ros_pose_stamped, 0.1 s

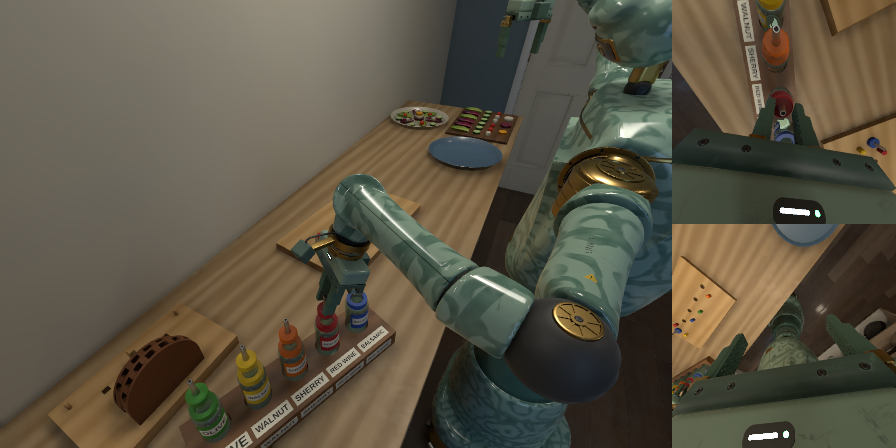R 309 -303 461, 0 0 -100, -56 -83 0, 110. L 379 511 177, 18 25 -95, 83 -56 1, 25. Base. Camera 131 814 653, 47 -64 -61, -82 -58 -2
right_pose: {position: {x: 0.3090, y: -0.3030, z: 0.4613}, orientation: {x: -0.956, y: 0.293, z: 0.000, w: 0.002}}
right_gripper: {position: 0.1100}
left_pose: {position: {x: 0.3788, y: 0.5112, z: 0.1765}, orientation: {x: -0.872, y: -0.463, z: -0.140, w: 0.070}}
left_gripper: {position: 0.0250}
base: {forward: 0.0000, left: 0.0000, turn_left: 0.000}

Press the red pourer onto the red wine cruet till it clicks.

right_pose: {position: {x: 0.3095, y: -0.3024, z: 0.4613}, orientation: {x: -0.956, y: 0.293, z: 0.000, w: 0.001}}
left_pose: {position: {x: 0.3788, y: 0.5122, z: 0.1851}, orientation: {x: -0.872, y: -0.464, z: -0.138, w: 0.069}}
left_gripper: {position: 0.0251}
base: {forward: -0.0001, left: 0.0002, turn_left: 0.000}
